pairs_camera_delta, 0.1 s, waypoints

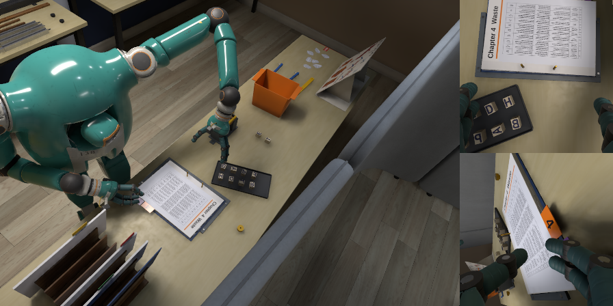R -349 163 1205, 77 27 58, -61 56 56, 21, tips 0 -19 145, 12 18 147, -12 22 147. L -80 -15 1246, -35 78 52, -80 -53 27, 126, tips 0 75 145, 12 -74 147, -12 -74 147. Base. Camera 1152, 15 -60 -78

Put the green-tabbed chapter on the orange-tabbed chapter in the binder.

R: position x=+72 y=-52 z=-59 rotation rx=-9.3 ry=-6.6 rz=-13.5 grip=-1 thumb thumb_x=+0 thumb_y=+0 thumb_z=+0 index index_x=+0 index_y=-1 index_z=+0 middle middle_x=+0 middle_y=-3 middle_z=+0 | L: position x=+0 y=+0 z=-1 | base forward=-1 left=+0 turn_left=+0.0
